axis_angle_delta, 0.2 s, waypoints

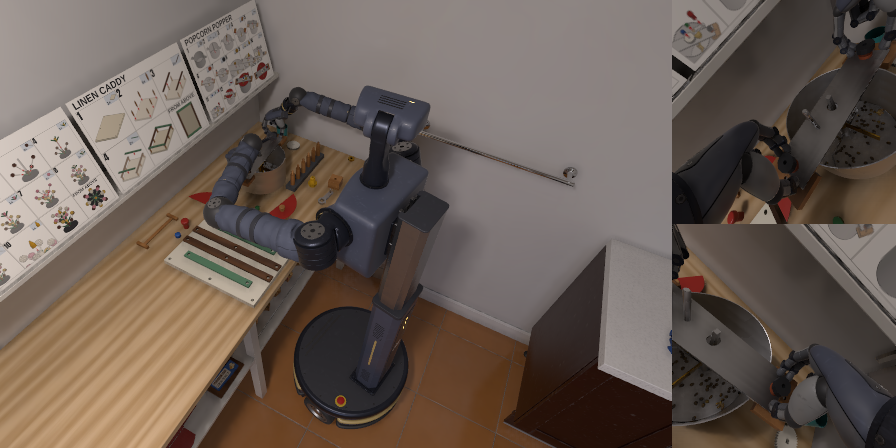R 700 -285 1002, -1 -1 -100, 94 35 -1, 36, tips 15 21 124, 24 72 125, 6 72 125, -10 40 64, -22 40 58. L 634 -36 1002, 0 0 -100, -99 16 0, 36, tips 15 -21 124, 24 -73 125, 6 -73 126, -10 -41 64, -22 -40 58. Base. Camera -334 761 2090, 36 -56 -75, -79 -60 7

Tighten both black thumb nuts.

right position: 0.1 0.0 0.0; rotation: 0.02 -0.01 1.00 21.5; gripper: 3.1; thumb: 0.0 0.3 0.0; index: -0.1 -0.3 0.0; middle: 0.0 -0.4 0.0; ring: 0.0 0.0 0.2; little: 0.0 0.0 0.1
left position: 0.1 -0.1 0.0; rotation: 0.01 0.00 1.00 21.5; gripper: 3.1; thumb: 0.0 -0.3 0.0; index: 0.0 0.3 0.0; middle: 0.0 0.5 0.0; ring: 0.0 0.0 0.1; little: 0.1 0.1 0.1
base: 0.0 0.0 0.0
